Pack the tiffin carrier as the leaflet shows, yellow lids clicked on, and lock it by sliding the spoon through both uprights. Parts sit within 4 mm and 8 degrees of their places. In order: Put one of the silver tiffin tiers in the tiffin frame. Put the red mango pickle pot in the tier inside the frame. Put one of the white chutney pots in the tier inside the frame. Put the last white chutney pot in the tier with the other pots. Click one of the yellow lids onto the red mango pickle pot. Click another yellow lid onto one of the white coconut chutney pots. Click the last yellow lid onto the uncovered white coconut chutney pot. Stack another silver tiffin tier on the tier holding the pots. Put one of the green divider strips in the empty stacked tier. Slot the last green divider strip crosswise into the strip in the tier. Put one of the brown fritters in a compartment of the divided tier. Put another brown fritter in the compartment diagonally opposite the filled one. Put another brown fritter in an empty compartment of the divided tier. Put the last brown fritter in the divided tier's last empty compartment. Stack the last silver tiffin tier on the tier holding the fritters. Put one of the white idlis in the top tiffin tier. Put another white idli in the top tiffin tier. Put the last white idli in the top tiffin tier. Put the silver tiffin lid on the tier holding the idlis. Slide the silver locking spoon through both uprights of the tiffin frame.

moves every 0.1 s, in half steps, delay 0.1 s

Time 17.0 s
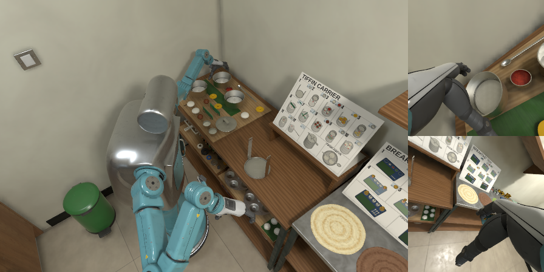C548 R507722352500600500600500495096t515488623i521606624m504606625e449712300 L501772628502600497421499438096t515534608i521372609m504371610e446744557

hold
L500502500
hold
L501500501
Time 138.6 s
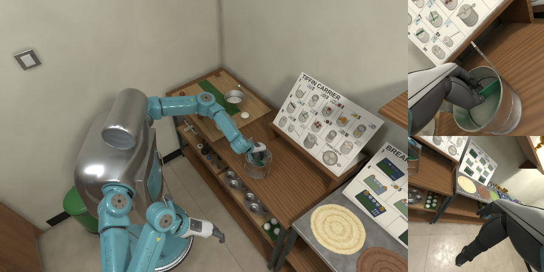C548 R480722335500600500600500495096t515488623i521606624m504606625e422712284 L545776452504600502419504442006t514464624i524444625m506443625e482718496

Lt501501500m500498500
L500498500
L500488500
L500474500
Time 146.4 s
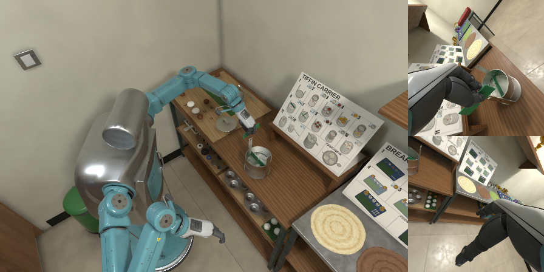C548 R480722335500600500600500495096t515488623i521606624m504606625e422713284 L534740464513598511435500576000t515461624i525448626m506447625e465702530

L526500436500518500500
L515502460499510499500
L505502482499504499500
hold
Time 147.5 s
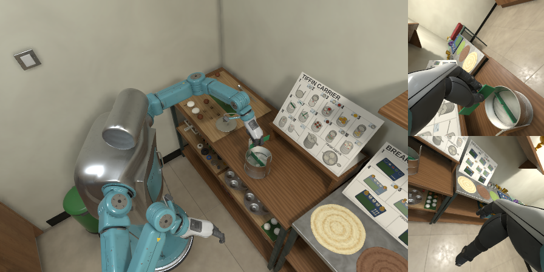C548 R480722335500600500600500495096t515488623i521606624m504606625e422713284 L540740449515598509447500585000t515461624i525448626m506447625e474703518

hold
L499522499497500497500
L499548496495498494500t502489497i498507498
L499570499495496494500e489528515
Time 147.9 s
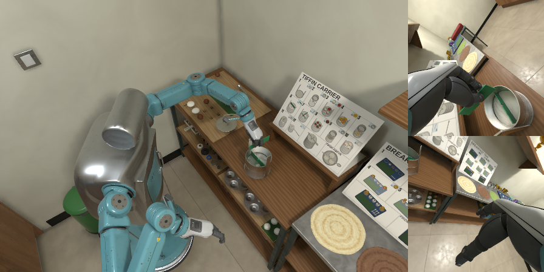C548 R480722335500600500600500495096t515488623i521606624m504606625e422713284 L539743449516598508447502585000t515461624i525448626m506447625e473704519

L499578499496496496500
L499580499497498497500
L499578499
L501562501
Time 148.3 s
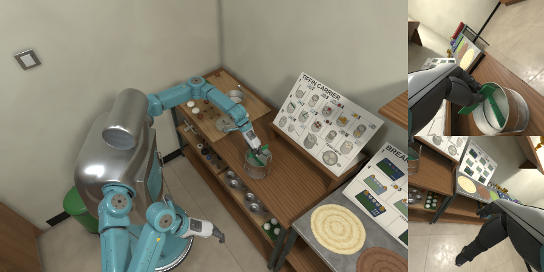C548 R480722335500600500600500495096t515488623i521606624m504606625e422713284 L539760448519598506446506584000t515462625i525449626m506447625e472711521

L500546500
L500532500
L500524500
L500520500
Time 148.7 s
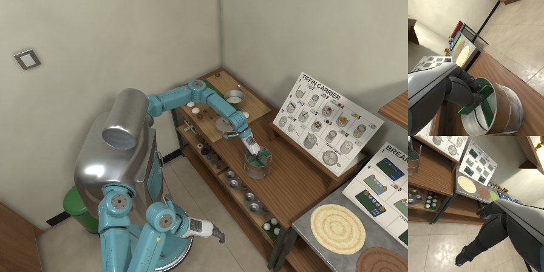C548 R480722335500600500600500495096t515488623i521606624m504606625e422713284 L539769448519598506446506584000t515462625i525449626m506447625e471716520

L500520500
L500520500
L500518500
L500518500
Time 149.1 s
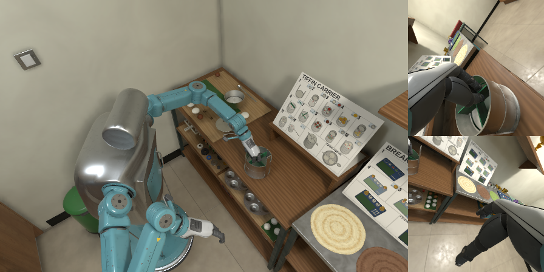C548 R480722335500600500600500495096t515488623i521606624m504606625e422713284 L539773448519598506446506584000t515462625i525449626m506447625e471719520

L500518500
L500512500
hold
hold
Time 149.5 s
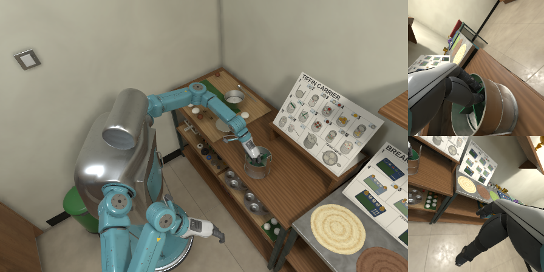C548 R480722335500600500600500495096t515488623i521606624m504606625e422713284 L540776448519598506446506584000t515462625i525449626m506447625e471720520

hold
Lt501494498i499503499m500503499
Lt501500500i500501500m500501500
Lt500501500i500499500m500499500
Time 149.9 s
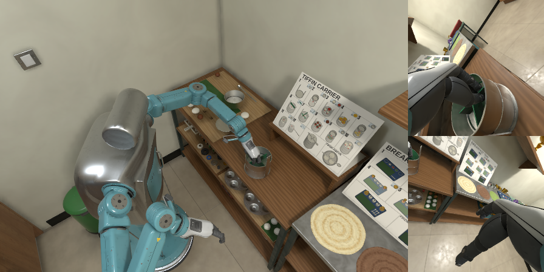C548 R480722335500600500600500495096t515488623i521606624m504606625e422713284 L539776448519598506446506584000t515462625i525449626m506447626e471720520

Lt500501500i500497501m500498500
Lt500502500i500497500m500497500
Lt500502500i501494501m500497500
Lt500506500i500489500m500494500
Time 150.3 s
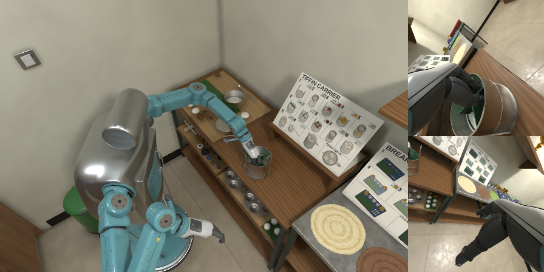C548 R480722335500600500600500495096t515488623i521606624m504606625e422713284 L539776448519598506446506584004t515464625i524447626m506445626e471720520

Lt500504499i500490500
Lt500502500i499496499m500496500
hold
Lt500499500
hold
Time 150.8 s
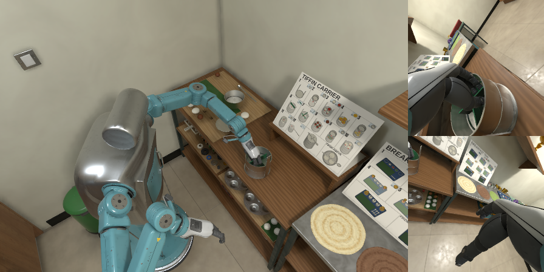C548 R480722335500600500600500495096t515488623i521606624m504606625e422713284 L539776448519598506446506584015t515468625i524438626m506439626e471720520

L500496500
L500490500
L500476500
L500460500e501476504
L500438500e502466506
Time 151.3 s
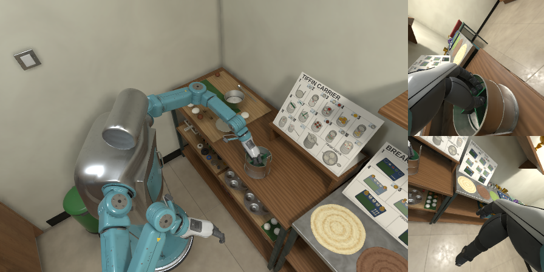C548 R480722335500600500600500495096t515488623i521606624m504606625e422713284 L539774448519598506446506584014t515468625i524438626m506439626e471719520

L500418500e502460506
L500410500
L499410499
L499424499
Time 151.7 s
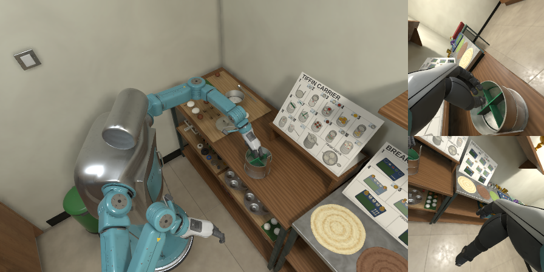C548 R480722335500600500600500495096t515488623i521606624m504606625e422712284 L540758448520598506446506584014t515468625i524438626m506439626e472711521

L501442499
L501466499
L500486500
hold
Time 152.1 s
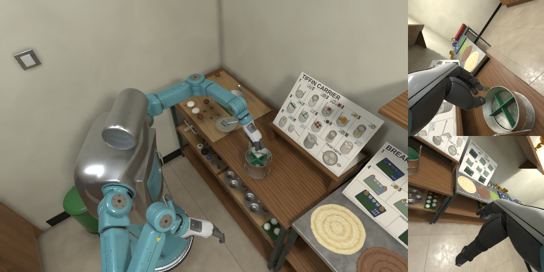C548 R480722335500600500600500495096t515488623i521606624m504606625e422712284 L539745448519598506445506584014t515468625i524438626m506439626e472706521

hold
hold
Lt500505501i500494501m500503497
Lt500518503i498479503m499514485
Lt500533501i497467501m499519466
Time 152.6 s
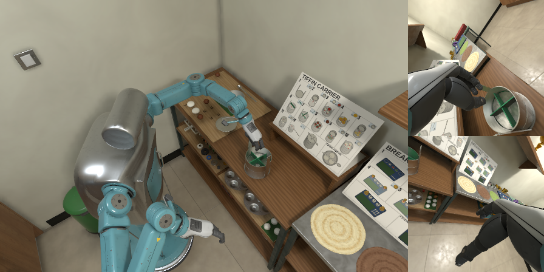C548 R480722335500600500600500495096t515488623i521606624m504606625e422712284 L539745448519598506446506584017t515470625i524435627m506441623e472706521

Lt501536498i495466497m499513458
Lt501527495i495477495m501504470
Lt500514497i494489497
Lt500506498m501499495
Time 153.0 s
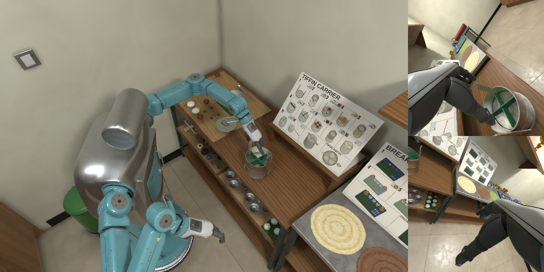C548 R480722335500600500600500495096t515488623i521606624m504606625e422712284 L539745448519598506446506584066t515508624i518397625m506458579e472706521

Lm500499496
hold
hold
L497500503t500496502i500502501
L488500519500498500500t500490502i500511502
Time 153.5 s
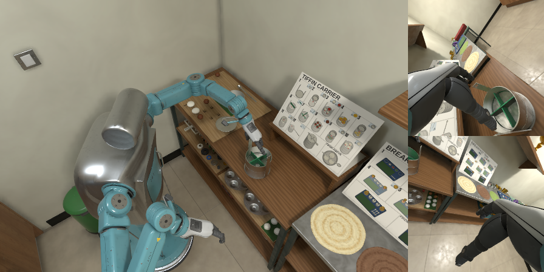C548 R480722335500600500600500495096t515488623i521606624m504606625e422712284 L539745448519598506446506584072t515512623i515395624m506457574e472706521

L475502541500494500500t500486501i500516501
L461502564500488503500t500489500i500513500
L450504579500486503500t500491500i500510500e438494566
L444508587498484504500t500489500i500511500e428494567
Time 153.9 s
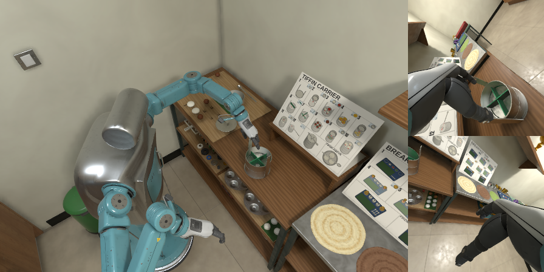C548 R480722335500600500600500495096t515488623i521606624m504606625e422712284 L534745456519598507442506581050t515498625i515410625m506457574e466706528

L441508590498482504500t500489500i500505500
L441510590498480504500t500497500i500505500
L441512590500480506500t500498500
L442512589500478506500t500498500
